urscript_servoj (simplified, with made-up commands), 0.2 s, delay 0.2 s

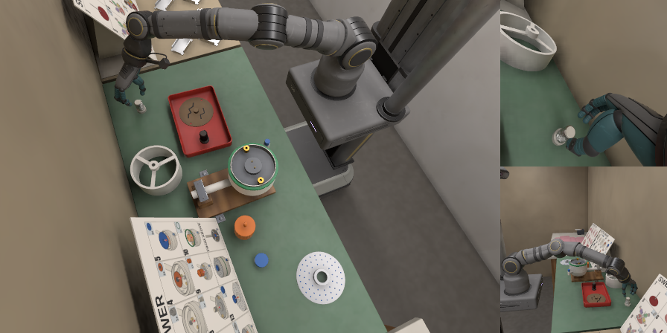R joints 5 65 -39 49 71 58 -69, 664 -145 70, -1 0 -100, 93 36 -1, 36, tips 13 15 104, 20 64 105, 5 64 105. Torso joints 500. Base. Camera 575 450 804, -19 -33 -92, -93 37 5
servoj([0.0800, 1.1321, -0.6804, 0.8482, 1.2422, 1.0164, -1.2060])
rq_move(140)
set_thumb([0.013, 0.015, 0.104])
set_index([0.020, 0.064, 0.105])
set_middle([0.005, 0.064, 0.105])
set_torso([0.500])
set_base([0.000, 0.000, 0.0000])

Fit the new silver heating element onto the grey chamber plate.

servoj([0.0801, 1.1460, -0.6641, 0.8658, 1.2548, 0.9839, -1.2335])
rq_move(139)
set_index([0.020, 0.065, 0.105])
